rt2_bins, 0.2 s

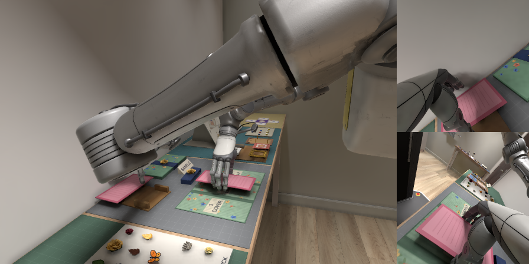R 473 -163 35, 0 0 -100, -19 98 0, 91, tips 10 -3 133, 25 103 135, 6 106 135, -11 102 131. L 747 26 63, 3 1 -100, -99 -15 -3, 99, tips 9 8 133, 24 -105 137, 7 -110 135, -11 -111 131. Camera 97 542 426, 55 -79 -27, -83 -56 -4

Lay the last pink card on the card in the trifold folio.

0 128 128 120 129 128 130 33 128 128 128 128 128 128 128 128 128 128 128 128 128 127 124 130 119 132 5 128 128 128 128 128 128 128 128 128 128 128 128
